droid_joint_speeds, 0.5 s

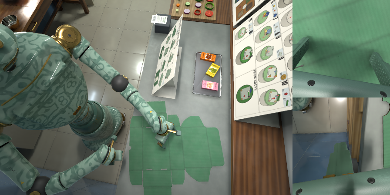R joints 59 24 -73 92 94 -112 -22, 454 -96 25, 0 0 -100, 85 53 0, 0. L joints 55 0 -27 47 38 -86 45, 666 147 24, 38 0 -93, 0 -100 0, 110. Torso joints 377. Base. Camera 651 -7 975, -22 30 -93, 86 52 -4

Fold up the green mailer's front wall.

[0.00, 0.00, 0.00, -0.01, 0.00, 0.00, -0.01, 1.00, 0.02, -0.01, -0.03, -0.12, -0.03, 0.13, -0.05, 0.00, 0.000, 0.000, 0.000, 0.000]
